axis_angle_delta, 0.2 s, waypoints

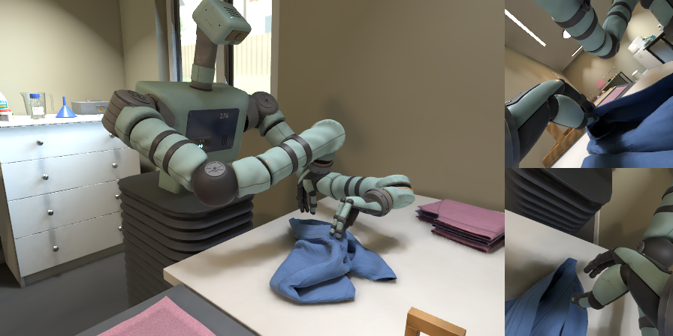R 426 72 65, 22 -14 -97, -82 51 -26, 40, tips 13 13 104, 18 65 105, 3 66 105. L 558 -22 73, -13 -69 -71, 12 70 -70, 0, tips 13 -35 104, 18 -41 105, 3 -38 105. Base. Camera 863 -608 366, -66 71 -23, 73 68 1

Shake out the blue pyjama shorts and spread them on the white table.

right position: 0.1 0.0 -0.3; rotation: 0.03 -0.01 -1.00 5.3; gripper: 4.0; thumb: 0.0 0.0 0.0; index: 0.0 0.0 0.0; middle: 0.0 0.0 0.0
left position: 0.0 0.0 0.0; rotation: 0.97 -0.23 -0.02 0.1; thumb: 0.4 -2.8 -1.5; index: -0.3 1.9 -1.0; middle: 0.2 0.9 -0.6
base: 0.0 0.0 0.0
